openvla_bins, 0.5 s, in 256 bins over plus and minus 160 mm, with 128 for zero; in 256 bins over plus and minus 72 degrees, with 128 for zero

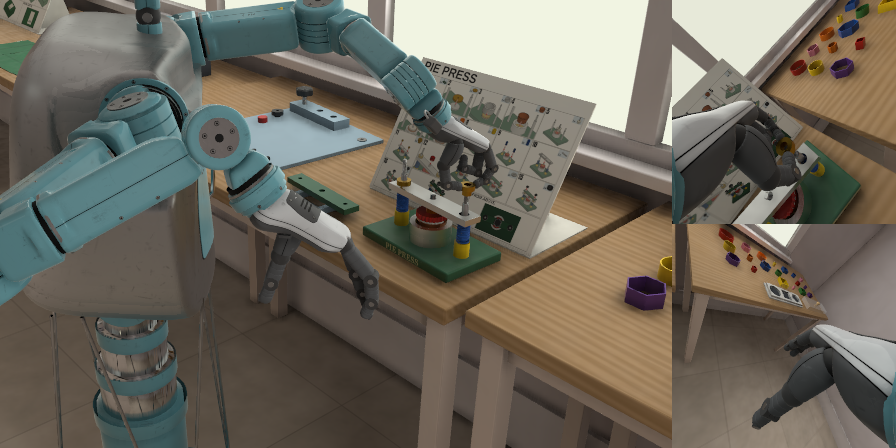R -23 85 928, -1 90 44, 99 8 -12, 96, tips 15 -12 123, 21 106 124, 4 106 125. L 225 -57 1395, 3 93 36, -93 16 -34, 12, tips 17 -28 106, 17 -65 108, 6 -45 62. Base. Camera 710, 1 -90 -44

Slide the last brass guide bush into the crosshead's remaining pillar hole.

128 128 128 128 128 128 255 128 128 128 128 128 128 128 128 128 128 137 133 128 128 128 0 128 128 128 128 128 128 128 128 128 128 128 128
